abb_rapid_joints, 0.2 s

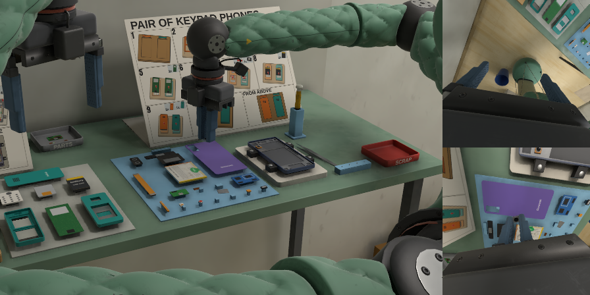R joints 105 45 -97 111 -79 90 -23, 718 -165 65, 0 0 -100, -100 4 0, 13. L joints 120 65 -82 120 -60 112 -118, 550 328 302, 0 0 -100, 0 -100 0, 110. Torso joints 488. Camera -110 798 604, 58 -71 -41, -77 -64 3
T_ROB_R: MoveAbsJ [104.7,45.5,-96.8,111.0,-79.5,89.7,-22.7], vmax, fine, tool0;
T_ROB_R: g_MoveTo 13.3;
T_ROB_L: MoveAbsJ [119.7,64.6,-82.4,120.0,-60.4,112.0,-117.8], vmax, fine, tool0;
T_ROB_L: g_MoveTo 110.0;
Set_torso [488.0];

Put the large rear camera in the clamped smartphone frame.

T_ROB_R: MoveAbsJ [105.2,50.8,-97.0,113.9,-79.3,90.7,-15.0], vmax, fine, tool0;
T_ROB_R: g_MoveTo 11.0;
